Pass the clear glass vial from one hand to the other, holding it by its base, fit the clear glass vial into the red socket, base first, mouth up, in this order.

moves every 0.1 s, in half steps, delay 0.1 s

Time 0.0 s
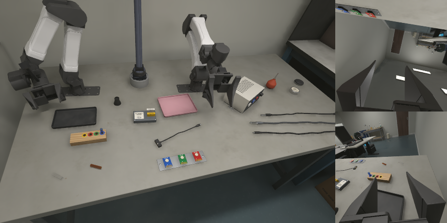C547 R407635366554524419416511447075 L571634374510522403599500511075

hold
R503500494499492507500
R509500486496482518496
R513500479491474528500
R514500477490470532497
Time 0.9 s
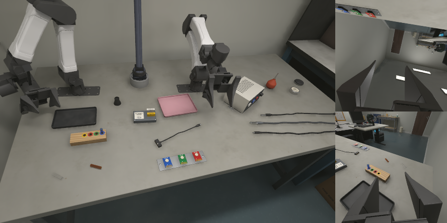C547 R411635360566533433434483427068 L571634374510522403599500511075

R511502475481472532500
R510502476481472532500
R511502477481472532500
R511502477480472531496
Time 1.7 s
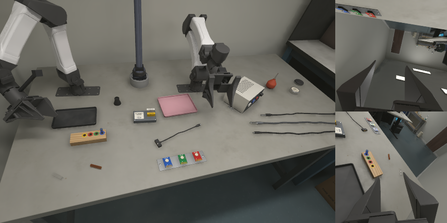C547 R415636352572547448478445420060 L571634374510522403599500511075

R513504479477472528500
R513504479477472528500
R513506479477472528500
R510506479477472528496
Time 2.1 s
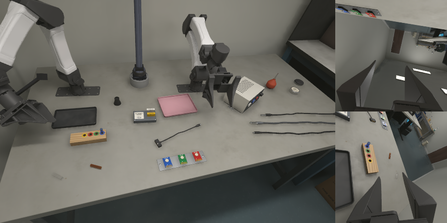C547 R418636348572552454503431427056 L571634374510522403599500511075

R510506479477470528500
R510506479477470528500
R509508477477470525500
R509508477477470525495
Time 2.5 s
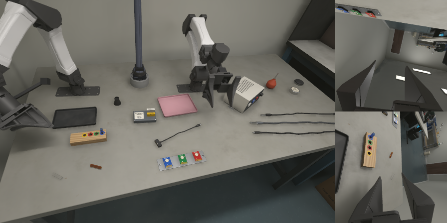C547 R420637344570558459528424441052 L571634374510522403599500511075

R509508477476470527500
R507508479476470527500
R507508479477470525500
R509508477477468525496
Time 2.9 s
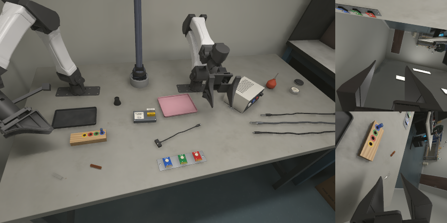C547 R421639340568563463550423461047 L571634374510522403599500511075

R509508477476468524500
R507510476477468523500
R509510477479468524500
R509510477479468524495
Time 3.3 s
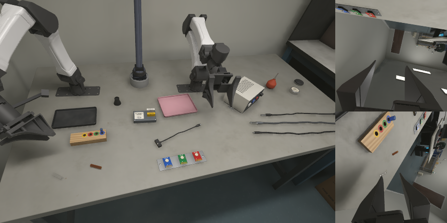C547 R423640336565568467567428485043 L571634374510522403599500511075

R509510480479468524500
R507510479477466523500
R507510479477466523500
R509512477480466523500
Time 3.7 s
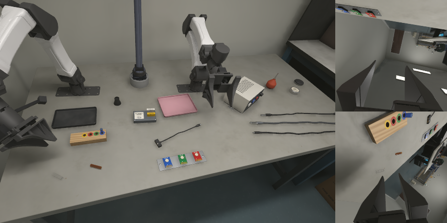C547 R425642331561573470579440514038 L571634374510522403599500511075

R509512477480466523500
R507512476480464523500
R507512476480464523500
R507514476480464523500
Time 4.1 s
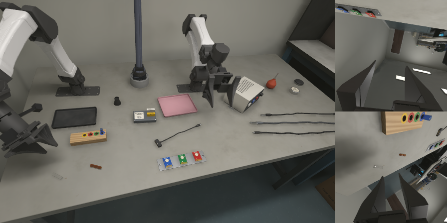C547 R426644327557577473581453536038 L571634374510522403599500511075

R509516477482464521500
R509516477482464521500
R506514477483462523500
R506514477484462521500
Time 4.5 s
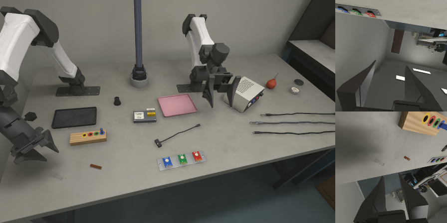C547 R428647323552582476575469559038 L571634374510522403599500511075

R506514477484462521500
R506516477484462521500
R506516477484462521500
R506516477487462521500
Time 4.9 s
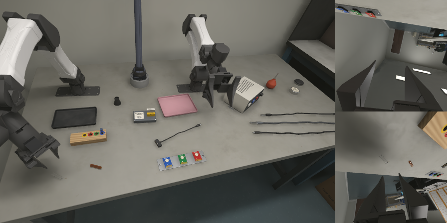C547 R429649319546586479561486578038 L571634374510522403599500511075

R504514482491470517500
hold
hold
R500500500500498500500
